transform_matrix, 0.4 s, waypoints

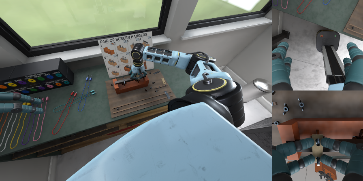R 455 -311 101, 0 -1 -100, 32 95 -1, 10, tips 19 -13 109, 19 13 109, -19 13 109, -19 -13 109. L 361 199 379, 0 0 -100, 0 -100 0, 112, tips 19 66 131, 19 -66 131, -19 -66 131, -19 66 131. Base. Head -36 58. Camera 109 -41 631, 42 -31 -85, -59 -81 0
right matrix: -0.946 0.324 0.001 0.455 0.324 0.946 -0.013 -0.311 -0.005 -0.012 -1.000 0.101; gripper: 0.010; thumb: 0.019 -0.013 0.109; index: 0.019 0.013 0.109; middle: -0.019 0.013 0.109; ring: -0.019 -0.013 0.109
left matrix: 1.000 0.001 -0.002 0.361 0.001 -1.000 -0.001 0.199 -0.002 0.001 -1.000 0.379; gripper: 0.112; thumb: 0.019 0.066 0.131; index: 0.019 -0.066 0.131; middle: -0.019 -0.066 0.131; ring: -0.019 0.066 0.131
base: 0.000 0.000 0.000
head: -0.632 1.019

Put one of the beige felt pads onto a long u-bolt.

right matrix: -0.946 0.324 0.001 0.454 0.324 0.946 -0.013 -0.311 -0.006 -0.012 -1.000 0.100; gripper: 0.007; thumb: 0.019 -0.013 0.108; index: 0.019 0.014 0.109; middle: -0.019 0.014 0.109; ring: -0.019 -0.013 0.108
left matrix: 1.000 0.001 -0.002 0.360 0.001 -1.000 0.000 0.199 -0.002 0.000 -1.000 0.379
